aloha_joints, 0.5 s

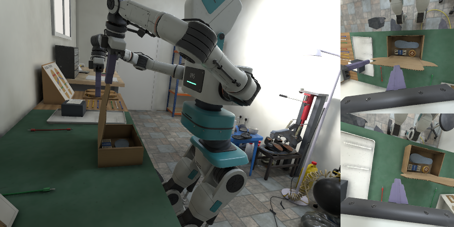R joints 96 36 -78 72 -79 98 -142, 551 -185 203, 0 24 -97, -2 97 24, 0. L joints 115 23 -88 75 -65 91 -113, 512 46 311, 9 -28 -96, -17 94 -29, 0. Torso joints 314. Base. Camera 539 824 422, -34 -90 -27, -94 31 12
[2.009, 0.398, -1.535, 1.311, -1.134, 1.582, -1.968, 0.00, 1.675, 0.621, -1.361, 1.257, -1.372, 1.705, -2.476, 0.00, 0.314, 0.000, 0.000, 0.000]

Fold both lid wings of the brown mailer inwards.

[1.934, 0.479, -1.564, 1.536, -1.188, 1.475, -1.867, 0.00, 1.676, 0.619, -1.361, 1.255, -1.372, 1.706, -2.477, 0.00, 0.313, 0.000, 0.000, 0.000]
